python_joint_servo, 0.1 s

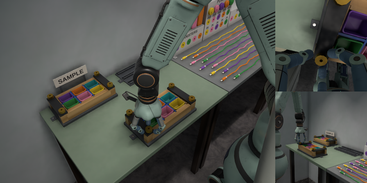R joints -33 19 130 -12 25 148, 286 199 860, 0 0 -100, -26 -97 0, 35, tips 0 -26 146, 22 10 146, -21 16 146. Torso joints 251. Base. Camera -93 534 1496, 59 -46 -67, -65 -76 -5
arm.servo_j([-0.571, 0.329, 2.262, -0.209, 0.430, 2.590])
arm.gripper.move(0.035)
arm.move_thumb(0.000, -0.026, 0.146)
arm.move_index(0.022, 0.010, 0.146)
arm.move_middle(-0.021, 0.016, 0.146)
torso.move(0.251)
base.move(0.000, 0.000, 0.000)

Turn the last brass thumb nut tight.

arm.servo_j([-0.574, 0.309, 2.264, -0.202, 0.447, 2.582])
arm.gripper.move(0.037)
arm.move_thumb(0.000, -0.027, 0.146)
arm.move_index(0.024, 0.013, 0.146)
arm.move_middle(-0.023, 0.014, 0.146)
